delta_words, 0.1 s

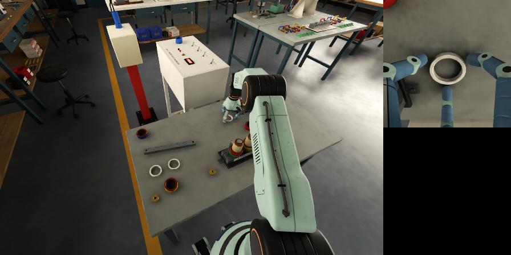R 225 693 677, -1 100 0, -100 -1 10, 67, tips 0 -42 146, 36 21 146, -36 21 146. Base. Camera 709, 0 76 65, 100 0 0

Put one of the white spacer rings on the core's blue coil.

R down 1 tipaway 0 close 1t500502500i498499500m502499500
